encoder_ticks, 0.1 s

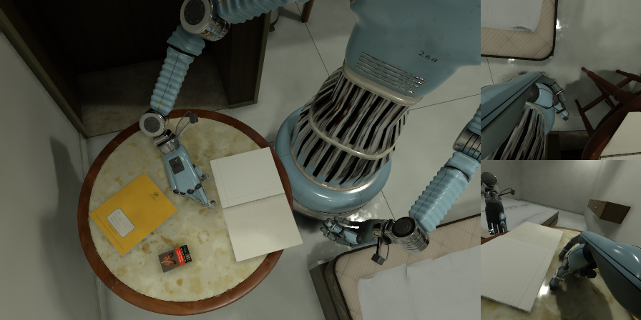R joints 32 59 -49 57 -33 52 99, 478 -278 515, -31 33 -89, 71 71 1, 37, tips 16 46 128, 17 130 127, 7 69 82, -9 63 71, -20 61 62. L joints 8 18 -10 87 52 -73 91, 379 72 449, 0 -99 -13, -1 -13 99, 28, tips 16 -67 126, 25 -111 127, 6 -112 127, -11 -112 122, -28 -115 106. Torso joints 227. Camera 757 -65 1501, -38 -17 -91, -49 87 4
2414,2716,1486,2701,1677,2641,3170,37,16,46,128,17,130,127,7,69,82,-9,63,71,-20,61,62,2135,2248,1931,3034,2636,1220,3089,28,16,-67,126,25,-111,127,6,-112,127,-11,-112,122,-28,-115,106,227

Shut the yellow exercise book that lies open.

2413,2724,1482,2716,1674,2632,3180,37,16,47,128,16,131,127,7,69,81,-10,63,71,-20,61,62,2135,2248,1931,3035,2636,1220,3089,28,16,-67,126,25,-111,127,6,-112,127,-11,-112,122,-28,-115,106,227
